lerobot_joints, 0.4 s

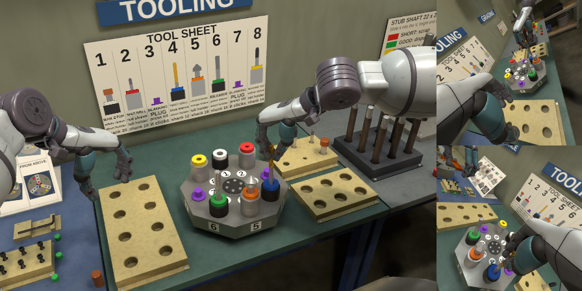R joints 111 49 -85 117 58 -62 45, 712 -72 216, 5 2 -100, 87 49 5, 0, tips 22 50 153, 33 69 155, 9 69 154. L joints 109 67 -78 99 105 -61 -31, 727 332 247, 0 1 -100, -53 85 0, 56, tips 21 -20 153, 34 -96 155, 9 -96 155. Torso joints 426. Base. Camera 64 318 766, 77 -29 -57, -37 -93 -4
{"right_j1.pos": 110.6, "right_j2.pos": 48.8, "right_j3.pos": -85.3, "right_j4.pos": 117.2, "right_j5.pos": 57.8, "right_j6.pos": -61.5, "right_j7.pos": 45.2, "right_grip.pos": 0, "right_thumb_x.pos": 21.8, "right_thumb_y.pos": 49.7, "right_thumb_z.pos": 153.3, "right_index_x.pos": 33.5, "right_index_y.pos": 68.8, "right_index_z.pos": 154.7, "right_middle_x.pos": 9.1, "right_middle_y.pos": 69.5, "right_middle_z.pos": 154.4, "left_j1.pos": 109.1, "left_j2.pos": 67.5, "left_j3.pos": -78.0, "left_j4.pos": 99.4, "left_j5.pos": 104.8, "left_j6.pos": -61.4, "left_j7.pos": -30.9, "left_grip.pos": 47, "left_thumb_x.pos": 21.0, "left_thumb_y.pos": -20.0, "left_thumb_z.pos": 153.3, "left_index_x.pos": 34.0, "left_index_y.pos": -96.5, "left_index_z.pos": 154.6, "left_middle_x.pos": 8.5, "left_middle_y.pos": -96.4, "left_middle_z.pos": 154.9, "t1.pos": 425.8, "forward.pos": 0.0, "left.pos": 0.0, "turn_left.pos": 0.0}

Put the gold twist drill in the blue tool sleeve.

{"right_j1.pos": 108.5, "right_j2.pos": 50.0, "right_j3.pos": -85.0, "right_j4.pos": 117.1, "right_j5.pos": 56.9, "right_j6.pos": -58.5, "right_j7.pos": 45.2, "right_grip.pos": 0, "right_thumb_x.pos": 21.7, "right_thumb_y.pos": 56.4, "right_thumb_z.pos": 151.0, "right_index_x.pos": 32.4, "right_index_y.pos": 64.8, "right_index_z.pos": 153.3, "right_middle_x.pos": 9.0, "right_middle_y.pos": 66.1, "right_middle_z.pos": 152.7, "left_j1.pos": 109.1, "left_j2.pos": 67.5, "left_j3.pos": -78.0, "left_j4.pos": 99.4, "left_j5.pos": 104.8, "left_j6.pos": -61.4, "left_j7.pos": -30.9, "left_grip.pos": 47, "left_thumb_x.pos": 20.9, "left_thumb_y.pos": -20.3, "left_thumb_z.pos": 153.3, "left_index_x.pos": 34.0, "left_index_y.pos": -96.3, "left_index_z.pos": 154.6, "left_middle_x.pos": 8.5, "left_middle_y.pos": -97.1, "left_middle_z.pos": 154.9, "t1.pos": 425.8, "forward.pos": 0.1, "left.pos": 0.0, "turn_left.pos": 0.0}
